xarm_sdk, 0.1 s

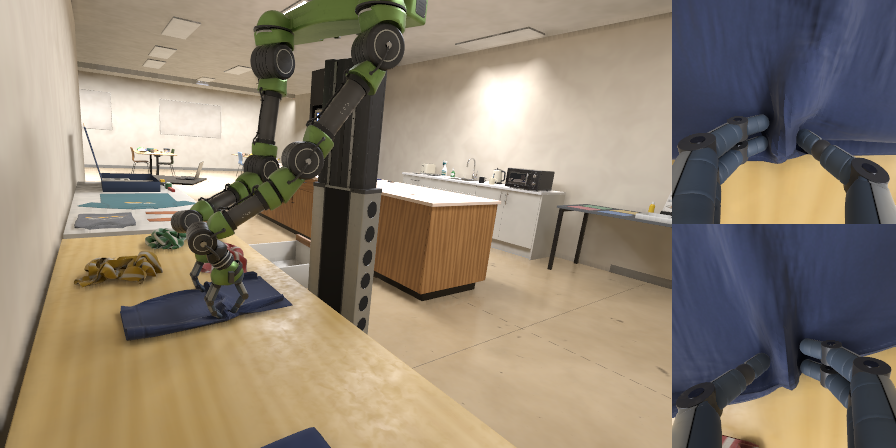R 359 -184 818, 1 0 -100, 95 -31 1, 29, tips 0 -22 143, 12 24 145, -12 23 145. L 427 13 819, 1 -1 -100, -95 32 -1, 26, tips 0 20 143, 12 -23 145, -12 -23 145. Base. Camera 1012 857 1309, -77 -61 -21, -63 77 7
right.set_servo_cartesian([358.7, -183.6, 818.4, 179.7, 0.0, 71.8])
right.set_gripper_position(194)
right.move_thumb(0.0, -22.3, 143.0)
right.move_index(11.5, 23.9, 145.1)
right.move_middle(-11.5, 23.3, 145.0)
left.set_servo_cartesian([427.0, 13.4, 818.6, -179.5, -0.2, -108.4])
left.set_gripper_position(176)
left.move_thumb(0.0, 20.3, 142.8)
left.move_index(11.5, -23.0, 144.9)
left.move_middle(-11.5, -23.0, 144.7)
base.move(0.0, 0.0, 0.0)

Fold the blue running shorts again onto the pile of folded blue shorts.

right.set_servo_cartesian([357.1, -183.6, 816.0, 180.0, 0.1, 71.8])
right.set_gripper_position(181)
right.move_thumb(0.0, -21.8, 144.1)
right.move_index(11.5, 21.9, 146.1)
right.move_middle(-11.5, 21.3, 144.4)
left.set_servo_cartesian([425.5, 14.1, 817.8, -179.8, -0.2, -108.4])
left.set_gripper_position(171)
left.move_thumb(0.0, 21.3, 143.8)
left.move_index(11.5, -20.4, 144.4)
left.move_middle(-11.5, -22.0, 145.7)
base.move(-0.2, 0.1, 0.0)
